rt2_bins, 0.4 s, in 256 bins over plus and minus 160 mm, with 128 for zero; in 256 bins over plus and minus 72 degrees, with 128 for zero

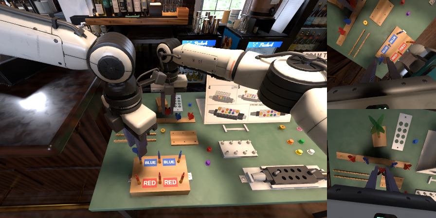R 571 -9 938, 1 0 -100, 6 -100 0, 24. L 353 81 1005, 0 0 -100, -67 -74 0, 36. Base. Camera 153 2 1350, 72 1 -69, 2 -100 0

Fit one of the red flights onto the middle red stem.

0 78 104 177 128 129 128 254 155 136 154 128 128 156 184 128 128 128
